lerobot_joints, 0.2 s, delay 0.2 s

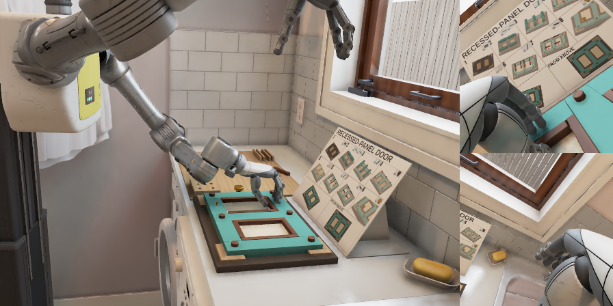R joints 79 74 -38 94 -104 95 -141, 626 -317 528, 0 0 -100, 99 -11 0, 104, tips 9 -10 133, 25 112 135, 7 113 135, -11 113 131. L joints 32 23 -63 97 -18 -80 83, 642 63 55, 33 5 -94, -93 -15 -34, 22, tips 15 -31 135, 25 -69 136, 6 -69 135, -12 -69 132. Torso joints 915. Base. Camera 423 -1147 560, 7 96 -28, 100 -6 5
{"right_j1.pos": 79.1, "right_j2.pos": 74.3, "right_j3.pos": -37.8, "right_j4.pos": 93.6, "right_j5.pos": -104.3, "right_j6.pos": 95.5, "right_j7.pos": -140.6, "right_grip.pos": 100, "right_thumb_x.pos": 8.8, "right_thumb_y.pos": -9.9, "right_thumb_z.pos": 133.1, "right_index_x.pos": 24.9, "right_index_y.pos": 112.2, "right_index_z.pos": 134.9, "right_middle_x.pos": 6.5, "right_middle_y.pos": 112.7, "right_middle_z.pos": 135.3, "right_ring_x.pos": -11.4, "right_ring_y.pos": 113.1, "right_ring_z.pos": 131.3, "left_j1.pos": 31.6, "left_j2.pos": 22.6, "left_j3.pos": -62.8, "left_j4.pos": 97.2, "left_j5.pos": -18.5, "left_j6.pos": -79.6, "left_j7.pos": 83.4, "left_grip.pos": 21, "left_thumb_x.pos": 15.3, "left_thumb_y.pos": -30.9, "left_thumb_z.pos": 134.5, "left_index_x.pos": 25.1, "left_index_y.pos": -69.2, "left_index_z.pos": 136.0, "left_middle_x.pos": 6.5, "left_middle_y.pos": -68.5, "left_middle_z.pos": 135.5, "left_ring_x.pos": -11.6, "left_ring_y.pos": -69.3, "left_ring_z.pos": 131.8, "t1.pos": 915.0, "forward.pos": 0.0, "left.pos": 0.0, "turn_left.pos": 0.0}

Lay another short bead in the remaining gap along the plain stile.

{"right_j1.pos": 79.2, "right_j2.pos": 74.3, "right_j3.pos": -37.8, "right_j4.pos": 93.5, "right_j5.pos": -104.3, "right_j6.pos": 95.5, "right_j7.pos": -140.7, "right_grip.pos": 100, "right_thumb_x.pos": 8.8, "right_thumb_y.pos": -9.9, "right_thumb_z.pos": 133.1, "right_index_x.pos": 24.9, "right_index_y.pos": 112.2, "right_index_z.pos": 134.9, "right_middle_x.pos": 6.5, "right_middle_y.pos": 112.7, "right_middle_z.pos": 135.4, "right_ring_x.pos": -11.4, "right_ring_y.pos": 113.1, "right_ring_z.pos": 131.4, "left_j1.pos": 32.3, "left_j2.pos": 22.9, "left_j3.pos": -63.2, "left_j4.pos": 96.6, "left_j5.pos": -18.0, "left_j6.pos": -79.2, "left_j7.pos": 83.9, "left_grip.pos": 20, "left_thumb_x.pos": 15.3, "left_thumb_y.pos": -32.6, "left_thumb_z.pos": 133.8, "left_index_x.pos": 25.1, "left_index_y.pos": -68.6, "left_index_z.pos": 135.9, "left_middle_x.pos": 6.4, "left_middle_y.pos": -68.7, "left_middle_z.pos": 135.4, "left_ring_x.pos": -11.6, "left_ring_y.pos": -69.0, "left_ring_z.pos": 131.8, "t1.pos": 914.6, "forward.pos": 0.0, "left.pos": 0.0, "turn_left.pos": 0.0}
